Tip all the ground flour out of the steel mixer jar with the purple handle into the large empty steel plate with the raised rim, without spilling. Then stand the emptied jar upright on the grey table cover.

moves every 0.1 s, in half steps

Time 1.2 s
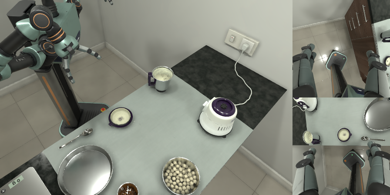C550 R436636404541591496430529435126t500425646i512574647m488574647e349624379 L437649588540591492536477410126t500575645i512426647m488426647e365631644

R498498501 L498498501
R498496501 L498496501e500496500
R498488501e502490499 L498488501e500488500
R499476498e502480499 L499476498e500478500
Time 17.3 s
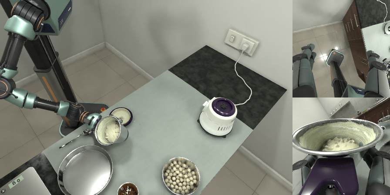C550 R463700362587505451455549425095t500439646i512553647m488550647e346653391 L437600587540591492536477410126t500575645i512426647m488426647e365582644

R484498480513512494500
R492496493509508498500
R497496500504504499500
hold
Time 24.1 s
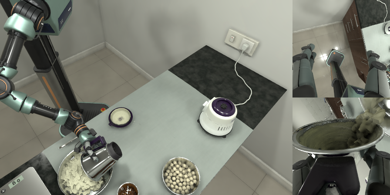C550 R456697331567509427530587539095t500440646i512553647m488551647e352645382 L437600587540591492536477410126t500575645i512426647m488426647e365582644

R486494537515500483500
R480494526517500479500
R476492514517500476500
R473492501519498475500
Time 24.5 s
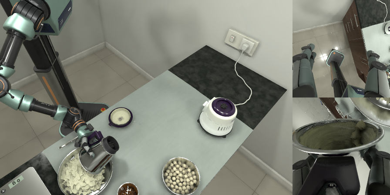C550 R452696337569508428543576549095t500440646i512553647m488551647e350643382 L437600588540591492536477410126t500575645i512426647m488426647e365582644

R475494491519498475500
R479496489517498474500
R483494491514498476500
R485494494510500484500
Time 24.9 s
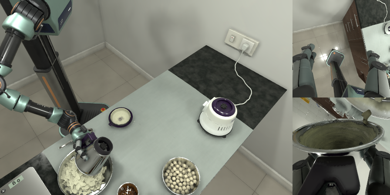C550 R449696336571504429554562558095t500440646i512553647m488550647e349639381 L437600587540591492536477410126t500575645i512426647m488426647e365582644

R490494497505500491500
hold
R496498501502500499500
hold
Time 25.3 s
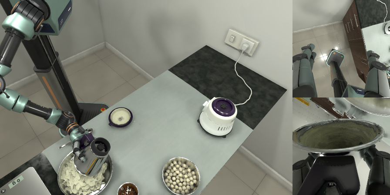C550 R447696335571503430557556560095t500440646i512553647m488550647e349639380 L437600587540591492536477410126t500575645i512426647m488426647e365582644

hold
R500496503498500504500
R500496503496500508500
R498496501491498515500
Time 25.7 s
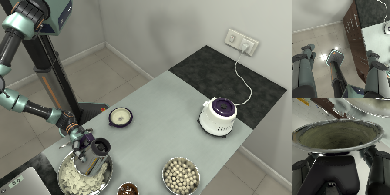C550 R447696335571504430556558559095t500440646i512553647m488550647e349638380 L437600587540591492536477410126t500575645i512426647m488426647e365582644

R498496501487498523500
R498496501484500528500
R500496503482500529500
R501496504481500530500
